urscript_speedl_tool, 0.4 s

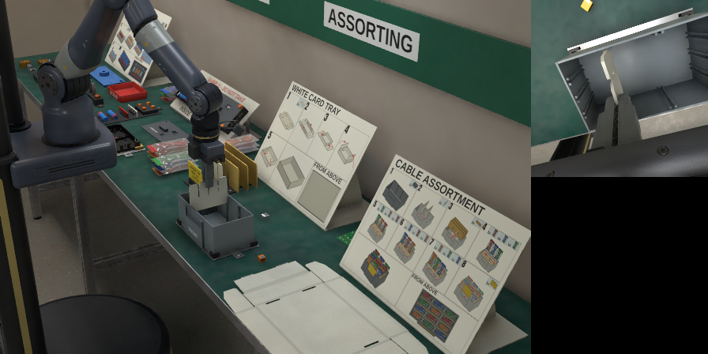R -150 860 1735, 0 100 0, 51 0 -86, 2. Base. Camera 1000, 0 44 90, 100 0 0

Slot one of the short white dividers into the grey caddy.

speedl(in_tool([-0.001, -0.002, 0.115, 0.00, 0.00, 0.00]), a=5)
rq_move(255)
set_base([0.000, 0.000, 0.000])
